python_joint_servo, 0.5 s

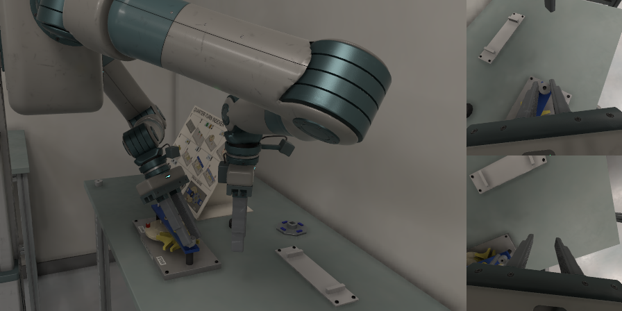R joints 72 59 -108 140 57 -77 -64, 353 -270 161, 0 0 -100, -49 -87 -1, 52. L joints 38 19 -102 128 5 -79 -125, 313 -99 87, 33 -47 -82, -82 -57 0, 27. Torso joints 935. Base. Camera -20 -1011 592, 41 86 -30, 91 -42 4
right.servo_j([1.256, 1.032, -1.884, 2.447, 1.001, -1.339, -1.116])
right.gripper.move(0.052)
left.servo_j([0.666, 0.326, -1.777, 2.239, 0.092, -1.383, -2.182])
left.gripper.move(0.027)
torso.move(0.935)
base.move(0.000, 0.000, 0.000)

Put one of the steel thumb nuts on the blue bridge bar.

left.servo_j([0.666, 0.328, -1.777, 2.238, 0.093, -1.381, -2.182])
left.gripper.move(0.048)
